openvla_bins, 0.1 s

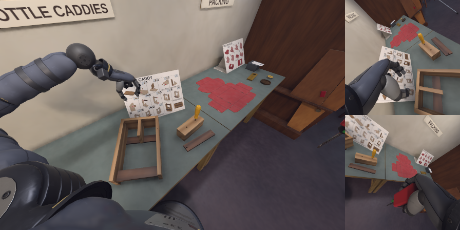R 480 4 288, 0 68 73, -15 -72 67, 32, tips -6 22 121, 22 65 124, 5 72 125, -12 76 122, -27 68 109. L -195 -91 541, 0 68 73, -75 48 -45, 42, tips 15 -18 124, 23 -75 125, 6 -75 125, -10 -40 66, -21 -39 60. Base. Head 20 47. Camera 649, 0 -68 -73

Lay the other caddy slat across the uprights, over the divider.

128 128 128 128 128 128 45 128 128 128 128 128 128 128 128 128 128 128 128 128 128 128 128 128 128 128 128 128 207 127 141 126 128 115 125 128 116 126 127 123 141 128 128 135 128 128 128 128 128
